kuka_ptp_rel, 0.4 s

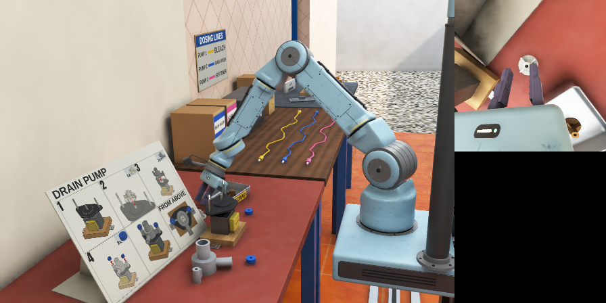R joints 25 44 28 111 -121 -14 -106, 617 39 60, 40 43 -81, 74 -67 1, 30. Torso joints 545. Base. Camera 51 1283 643, 33 -89 -30, -94 -33 -5

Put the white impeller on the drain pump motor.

PTP_REL {A1 1.37, A2 4.76, A3 3.03, A4 -0.87, A5 0.12, A6 4.74, A7 -4.85}
